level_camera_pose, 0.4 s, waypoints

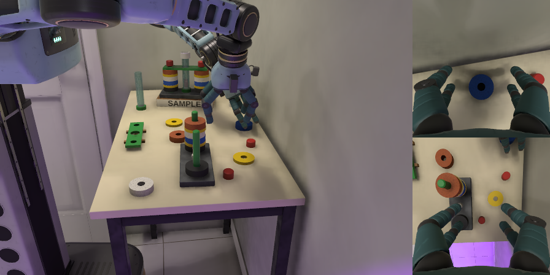R 50 281 702, -3 96 26, 100 1 6, 67, tips 19 -42 131, 19 41 131, -19 42 131, -19 -42 131. L 133 378 936, 50 87 -4, -8 0 -100, 99, tips 18 58 131, 19 -58 131, -19 -58 131, -19 58 131. Base. Camera 424, 0 44 90, 100 0 0
R512570426497596526600501506067t500500500i500500500m500500500r500500500 L533594484550587496492500400099t500500500i500500500m500500500r500500500 B500500500

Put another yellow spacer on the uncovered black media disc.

R524592433500600503600500505067t500500501 L533594484550587496492500400100t500501500i500499500m500499500
